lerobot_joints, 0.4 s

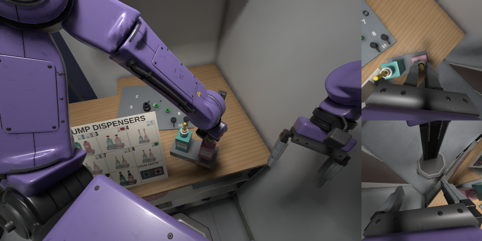R joints 162 -4 14 109 35 -97 42, 362 -146 312, -48 0 -88, 0 100 0, 94. L joints 150 13 35 128 -66 -34 -98, 433 77 206, 34 -10 -94, -25 -97 1, 21. Torso joints 773. Base. Head 28 54. Camera 115 34 699, 52 27 -81, 46 -89 0
{"right_j1.pos": 162.0, "right_j2.pos": -3.7, "right_j3.pos": 14.1, "right_j4.pos": 108.8, "right_j5.pos": 35.5, "right_j6.pos": -96.6, "right_j7.pos": 41.6, "right_grip.pos": 100, "left_j1.pos": 149.7, "left_j2.pos": 12.5, "left_j3.pos": 34.6, "left_j4.pos": 128.2, "left_j5.pos": -65.7, "left_j6.pos": -33.9, "left_j7.pos": -97.9, "left_grip.pos": 22, "t1.pos": 772.8, "forward.pos": 0.0, "left.pos": 0.0, "turn_left.pos": 0.0, "pan.pos": 27.6, "tilt.pos": 54.0}

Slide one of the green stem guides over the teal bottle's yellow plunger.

{"right_j1.pos": 161.8, "right_j2.pos": -3.8, "right_j3.pos": 14.2, "right_j4.pos": 108.6, "right_j5.pos": 35.6, "right_j6.pos": -96.7, "right_j7.pos": 41.6, "right_grip.pos": 100, "left_j1.pos": 153.6, "left_j2.pos": 21.0, "left_j3.pos": 33.3, "left_j4.pos": 123.6, "left_j5.pos": -48.0, "left_j6.pos": -48.2, "left_j7.pos": -103.6, "left_grip.pos": 48, "t1.pos": 772.8, "forward.pos": -0.1, "left.pos": -0.1, "turn_left.pos": 0.0, "pan.pos": 27.6, "tilt.pos": 53.9}
